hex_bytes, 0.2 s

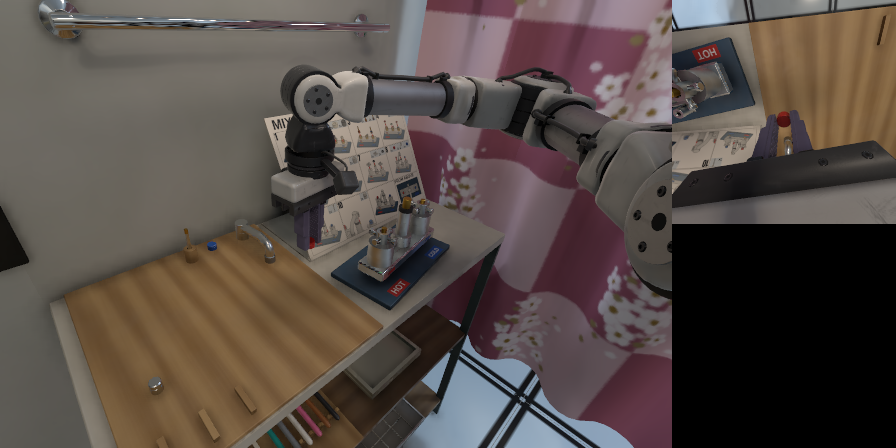R -28 317 462, 0 100 0, -64 0 -77, 18. Base. Camera 451, 3 53 85, 100 -5 0

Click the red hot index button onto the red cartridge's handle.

8F7612788800800800FFF800800800
